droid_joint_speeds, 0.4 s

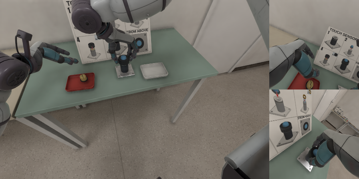R joints 147 36 -116 113 86 -106 158, 687 -199 83, 2 0 -100, 5 -100 0, 45, tips 23 23 153, 30 87 155, 6 89 154. L joints 78 39 -40 125 33 -69 96, 756 29 122, 26 -73 -64, -95 -32 -2, 33, tips 21 -21 153, 22 -95 155, 8 -55 92. Torso joints 280. Base. Camera 244 -33 441, 54 -28 -79, -46 -89 0

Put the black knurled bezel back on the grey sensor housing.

[0.01, 0.02, 0.00, 0.05, -0.08, 0.04, -0.14, 0.59, 0.001, -0.009, 0.000, 0.000, 0.008, 0.000, 0.000, 0.010, 0.000, 0.00, 0.00, 0.00, 0.00, 0.00, 0.00, 0.00, 0.72, 0.000, 0.000, 0.000, 0.000, 0.000, 0.000, 0.000, 0.000, 0.000, 0.000, 0.000, 0.000, 0.000]
